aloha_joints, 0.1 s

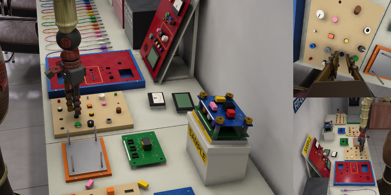R joints 2 41 22 115 2 1 -39, 453 -14 883, 0 0 -100, 57 -82 0, 25. Torso joints 414. Base. Camera 736 -1279 1744, -2 84 -54, 100 3 1
[0.034, 0.723, 0.387, 2.009, 0.030, 0.018, -0.674, 0.19, 0.414, 0.000, 0.000, 0.000]

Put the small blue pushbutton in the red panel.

[0.029, 0.777, 0.369, 2.003, 0.069, -0.017, -0.708, 0.00, 0.414, 0.000, 0.000, 0.000]
